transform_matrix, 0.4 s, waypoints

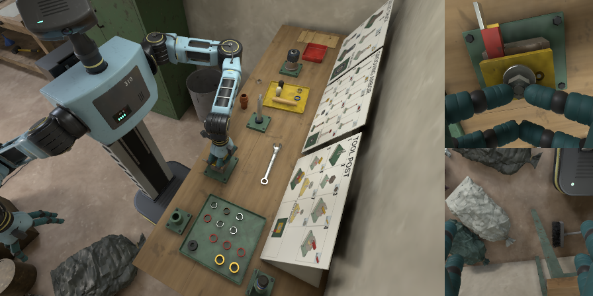R 123 -482 1017, 0 0 -100, 0 100 0, 112, tips 19 -66 131, 19 66 131, -19 66 131, -19 -66 131. L 444 75 938, 0 0 -100, 9 100 0, 7, tips 19 12 108, 19 -12 108, -19 -6 108, -19 6 108. Base. Camera 763 -299 1741, -36 43 -83, 84 54 -9
right matrix: -1.000 0.000 -0.002 0.123 0.000 1.000 0.002 -0.482 0.002 0.002 -1.000 1.017; gripper: 0.112; thumb: 0.019 -0.066 0.131; index: 0.019 0.066 0.131; middle: -0.019 0.066 0.131; ring: -0.019 -0.066 0.131
left matrix: -0.996 0.087 -0.002 0.444 0.087 0.996 -0.004 0.075 0.002 -0.004 -1.000 0.938; gripper: 0.007; thumb: 0.019 0.012 0.108; index: 0.019 -0.012 0.108; middle: -0.019 -0.006 0.108; ring: -0.019 0.006 0.108
base: 0.000 0.000 0.000

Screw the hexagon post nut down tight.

right matrix: -1.000 0.000 -0.002 0.123 0.000 1.000 0.001 -0.482 0.002 0.001 -1.000 1.017
left matrix: -0.850 0.527 -0.005 0.441 0.527 0.850 -0.001 0.067 0.004 -0.004 -1.000 0.937; gripper: 0.000; thumb: 0.019 0.008 0.106; index: 0.019 -0.005 0.104; middle: -0.019 0.000 0.104; ring: -0.019 0.001 0.104
